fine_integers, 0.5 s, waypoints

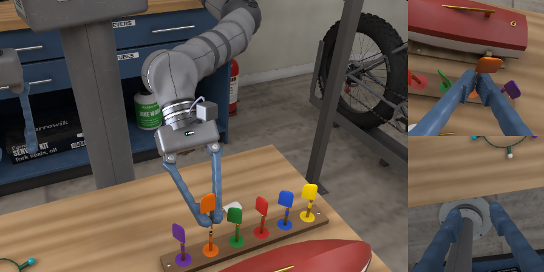R 440 -300 166, 0 0 -100, -24 -97 0, 40. L 705 -81 86, 69 -17 -70, -23 -97 0, 2. Camera 1018 -319 532, -66 48 -58, 59 81 0
43999,-29962,16615,-31156,3755,-44,4000,70461,-8077,8631,27966,-3278,11747,151

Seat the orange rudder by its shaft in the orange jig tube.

43992,-29964,16612,-31148,3756,-43,4000,70365,-8035,7634,27900,-3175,11573,0
